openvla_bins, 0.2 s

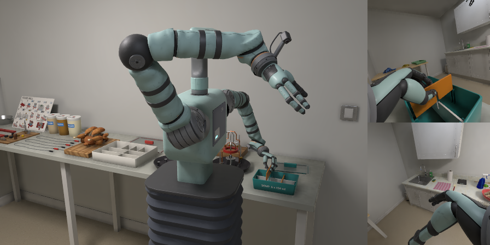R 276 -52 758, 74 67 0, -32 36 -88, 81, tips 13 -10 103, 18 89 104, 3 90 105. L 439 246 1701, -19 88 -44, -70 19 69, 0, tips 17 -38 102, 21 -53 105, 4 -46 101. Base. Camera 1633, -2 -97 -25

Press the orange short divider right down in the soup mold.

128 128 128 128 128 128 255 128 128 128 128 128 128 128 128 128 128 132 129 128 128 128 0 128 128 128 128 128 128 128 128 128 128 128 128
